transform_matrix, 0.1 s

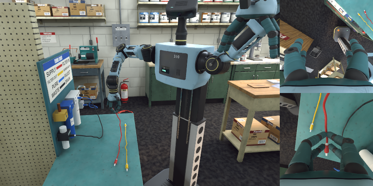R 296 -345 155, 2 3 -100, 98 -21 1, 0, tips 19 -6 132, 19 8 131, -19 12 130, -19 -10 130. L 348 450 659, 0 0 -100, 0 -100 0, 112, tips 19 66 131, 19 -66 131, -19 -66 131, -19 66 131. Base. Camera 896 636 724, -61 -71 -36, -76 65 0
right matrix: 0.210 0.978 0.016 0.296 0.977 -0.210 0.031 -0.345 0.034 0.009 -0.999 0.155; gripper: 0.000; thumb: 0.019 -0.006 0.132; index: 0.019 0.008 0.131; middle: -0.019 0.012 0.130; ring: -0.019 -0.010 0.130
left matrix: 1.000 0.001 -0.001 0.348 0.001 -1.000 0.000 0.450 -0.001 0.000 -1.000 0.659; gripper: 0.112; thumb: 0.019 0.066 0.131; index: 0.019 -0.066 0.131; middle: -0.019 -0.066 0.131; ring: -0.019 0.066 0.131
base: 0.000 0.000 0.000

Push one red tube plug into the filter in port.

right matrix: -0.137 0.991 0.000 0.324 0.990 0.137 0.016 -0.339 0.016 0.002 -1.000 0.216; thumb: 0.018 0.026 0.108; index: 0.019 -0.035 0.095; middle: -0.019 -0.030 0.099; ring: -0.019 0.030 0.098
left matrix: 1.000 0.001 0.000 0.349 0.001 -1.000 0.000 0.450 0.000 0.000 -1.000 0.659
